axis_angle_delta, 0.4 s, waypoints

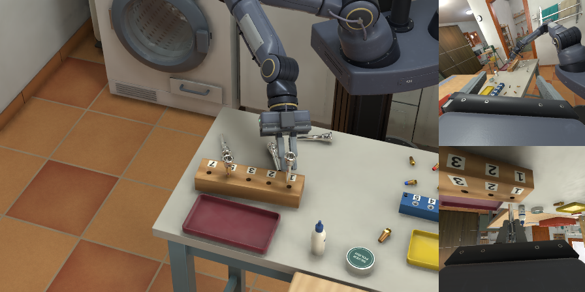R 441 -558 107, 78 -22 -58, 24 97 -4, 13. L 468 92 286, -18 -98 -7, -89 20 -40, 110. Camera 1511 -1075 1252, -70 23 -68, 34 94 -3

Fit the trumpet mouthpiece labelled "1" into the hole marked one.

right position: -0.1 0.1 -0.4; rotation: 0.41 -0.69 -0.60 4.6; gripper: 0.0
left position: 0.0 0.0 0.0; rotation: -0.53 -0.82 0.20 0.1
